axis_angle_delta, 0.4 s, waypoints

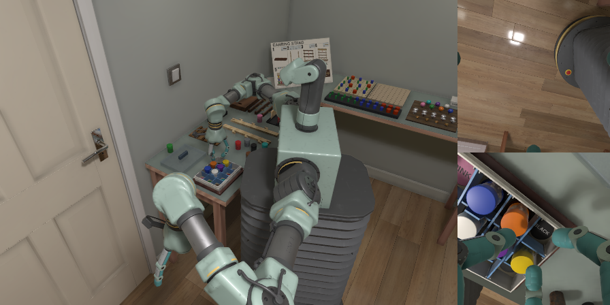R 378 -290 76, 1 1 -100, -28 -96 -1, 41, tips 0 -28 146, 25 15 146, -25 14 146. L 306 403 265, 0 0 -100, 35 -94 0, 142, tips 0 82 147, 71 -41 147, -71 -41 147. Base. Camera 107 862 966, 15 -79 -60, -99 -17 -2

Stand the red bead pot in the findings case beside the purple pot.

right position: -7.0 -15.3 -0.4; rotation: -0.02 0.03 -1.00 27.7; gripper: 4.1; thumb: 0.0 -0.1 0.0; index: 0.0 0.0 0.0; middle: 0.0 0.0 0.0
left position: 0.0 -0.1 0.0; rotation: 0.94 0.33 -0.01 0.1
base: 0.0 0.0 0.0
